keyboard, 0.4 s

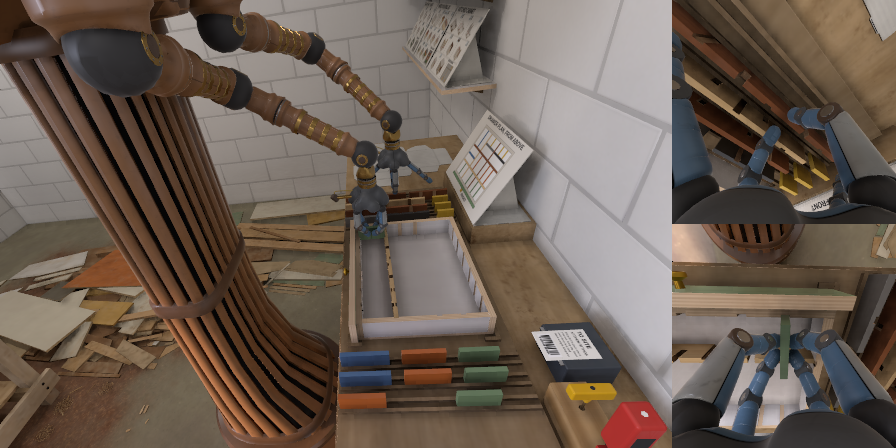R 31 682 945, 0 100 2, 72 -1 69, 15, tips 0 -17 178, 18 2 177, 1 18 177, -17 -1 177. L 154 697 1246, 0 100 -1, 4 1 100, 22, tips 0 21 178, 146 0 157, 0 -21 179, -146 0 158. Base. Camera 793, -8 56 82, 99 13 0

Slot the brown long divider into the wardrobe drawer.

R> f3 x15 thumb 1 0 1 L> f2
